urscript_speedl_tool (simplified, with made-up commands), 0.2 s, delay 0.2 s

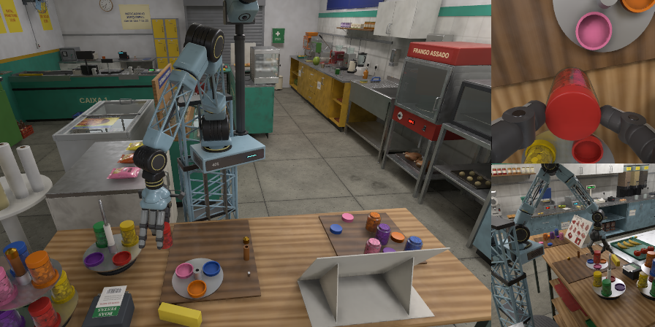R -317 694 867, 1 100 0, -14 1 -99, 48, tips 0 -37 176, 30 94 176, 0 34 178, -30 105 172. Base. Camera 899, 0 45 89, 100 0 0

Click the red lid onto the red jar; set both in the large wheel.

speedl(in_tool([-0.244, 0.098, -0.011, -0.02, 0.04, 0.27]), a=5)
rq_move(200)
set_thumb([0.000, 0.000, 0.000])
set_index([0.000, 0.000, 0.000])
set_middle([0.000, 0.000, 0.000])
set_ring([0.000, 0.000, 0.000])
set_base([0.000, 0.000, 0.00])
